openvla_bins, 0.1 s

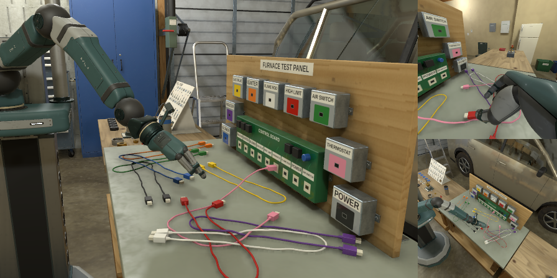R -26 82 905, 63 69 35, 34 16 -93, 18, tips 15 24 124, 15 70 125, 6 43 74. Base. Camera 395, 0 -97 -24

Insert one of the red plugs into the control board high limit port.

129 135 126 123 115 141 48 128 128 128 128 128 128 128 128 128 128 128 128
